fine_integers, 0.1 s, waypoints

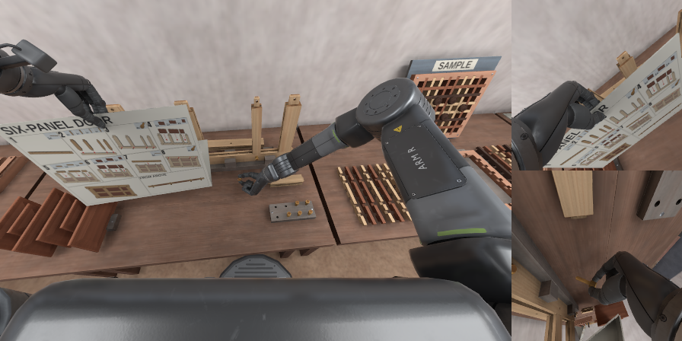R 439 60 74, 42 86 -28, -51 -2 -86, 4, tips 15 33 125, 16 58 126, 7 45 63, -10 42 56, -22 42 51. L 394 371 410, 0 0 -100, -100 -2 0, 0, tips 16 -41 125, 22 -54 125, 5 -52 125, -12 -50 121, -28 -51 109. Base. Head 0 55. Camera 63 1 676, 57 0 -82, 0 -100 0
43933,6013,7391,-16577,8214,109,355,1494,3296,12465,1576,5794,12579,651,4508,6255,-1035,4209,5609,-2196,4202,5134,39422,37139,41042,22360,-22002,-4,0,1609,-4051,12464,2198,-5387,12524,487,-5155,12540,-1222,-4973,12120,-2765,-5125,10867,0,0,0,-13,9583

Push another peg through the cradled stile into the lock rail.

45491,10643,7632,-17768,5965,-1070,0,1578,4229,12219,1767,4925,12305,648,4504,6237,-1057,4238,5606,-2119,4106,5187,39354,37134,41085,22230,-21925,0,16,1582,-6524,11349,2003,-3936,11884,496,-4323,12059,-1215,-4631,11913,-2708,-5050,10862,-12,-41,-4,-3,9493
